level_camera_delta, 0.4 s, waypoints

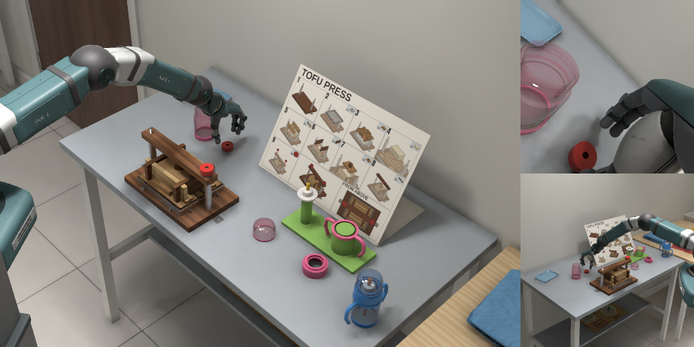R -82 1280 1679, -1 100 0, 68 0 73, 52, tips 15 13 124, 21 80 125, 4 80 125. Base. Camera 2137, 1 65 76, 100 -1 0

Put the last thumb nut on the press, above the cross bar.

R501523500500500500498t500503500i500497500m500498500 B500500500
